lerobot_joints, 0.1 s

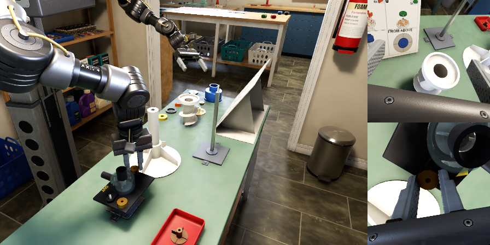R joints 47 43 -82 88 -64 -29 6, 426 -325 845, 0 -1 -100, -86 -51 0, 27. L joints 23 50 -48 90 -23 11 -128, 549 246 985, 53 -74 -41, -76 -63 17, 110. Torso joints 939. Base. Camera 649 -891 1356, -11 86 -51, 99 14 2
{"right_j1.pos": 47.2, "right_j2.pos": 42.7, "right_j3.pos": -82.5, "right_j4.pos": 87.7, "right_j5.pos": -64.4, "right_j6.pos": -29.3, "right_j7.pos": 5.7, "right_grip.pos": 24, "left_j1.pos": 23.1, "left_j2.pos": 49.8, "left_j3.pos": -48.0, "left_j4.pos": 89.7, "left_j5.pos": -22.9, "left_j6.pos": 11.1, "left_j7.pos": -128.2, "left_grip.pos": 100, "t1.pos": 939.5, "forward.pos": 0.0, "left.pos": 0.0, "turn_left.pos": 0.0}

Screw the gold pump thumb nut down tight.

{"right_j1.pos": 44.2, "right_j2.pos": 42.1, "right_j3.pos": -76.6, "right_j4.pos": 86.7, "right_j5.pos": -67.3, "right_j6.pos": -31.2, "right_j7.pos": 32.9, "right_grip.pos": 14, "left_j1.pos": 23.1, "left_j2.pos": 49.9, "left_j3.pos": -47.9, "left_j4.pos": 89.8, "left_j5.pos": -22.9, "left_j6.pos": 11.2, "left_j7.pos": -128.2, "left_grip.pos": 100, "t1.pos": 939.5, "forward.pos": 0.1, "left.pos": 0.0, "turn_left.pos": 0.0}
